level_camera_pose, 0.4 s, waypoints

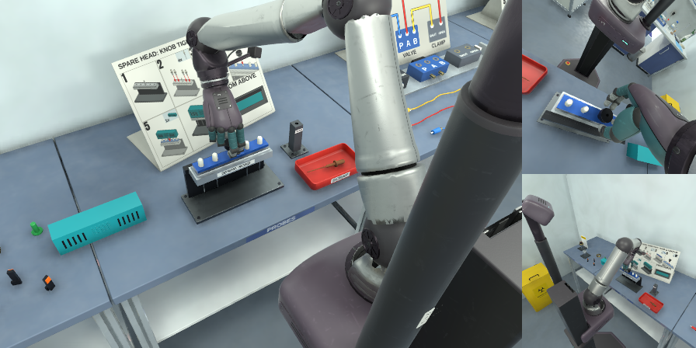R -65 624 721, -5 99 11, 38 12 -92, 39, tips 15 20 124, 24 74 126, 6 74 126, -10 40 66, -22 39 59. Base. Camera 1657, 1 71 70, 100 -1 0
R484656430495599511538512408039t500500500i500500500m500500500r500500500l500500500 B500500500

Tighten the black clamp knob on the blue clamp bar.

R484656430492600505583509445038l500500499
